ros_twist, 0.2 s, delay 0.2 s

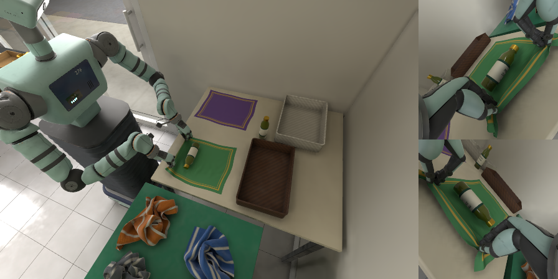R 470 -38 29, 2 1 -100, 99 13 2, 0, tips 13 34 105, 18 42 105, 4 35 103. L 473 129 30, 2 -1 -100, -99 14 -2, 0, tips 13 -31 105, 18 -40 105, 4 -37 104. Base. Camera 871 -389 838, -28 54 -79, 92 38 -7

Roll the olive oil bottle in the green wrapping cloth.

right_twist: {linear: {x: 0.033, y: 0.001, z: 0.038}, angular: {x: 0.02, y: 0.09, z: 0.00}}
right_gripper: {position: 0.000}
right_thumb: {thumb_x: 0.000, thumb_y: 0.000, thumb_z: 0.000}
right_index: {index_x: 0.000, index_y: 0.000, index_z: 0.000}
right_middle: {middle_x: 0.000, middle_y: 0.000, middle_z: 0.000}
left_twist: {linear: {x: 0.036, y: 0.000, z: 0.042}, angular: {x: 0.00, y: 0.10, z: 0.00}}
left_gripper: {position: 0.000}
left_thumb: {thumb_x: 0.000, thumb_y: 0.000, thumb_z: 0.000}
left_index: {index_x: 0.000, index_y: 0.000, index_z: 0.000}
left_middle: {middle_x: 0.000, middle_y: 0.000, middle_z: 0.000}
cmd_vel: {linear: {x: 0.000, y: 0.000}, angular: {z: 0.00}}
